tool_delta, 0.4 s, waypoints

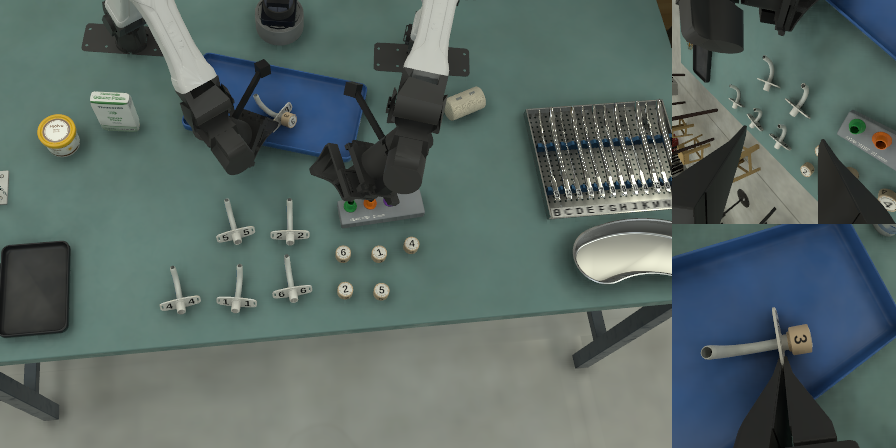R -67 1318 753, 50 83 25, 80 -34 -49, 2. L 42 1167 579, -60 78 -18, 75 63 22, 75. Camera 1341, 4 92 38, 100 -4 0

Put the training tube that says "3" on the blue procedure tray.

R502505500497502499515 L500500500500500500500
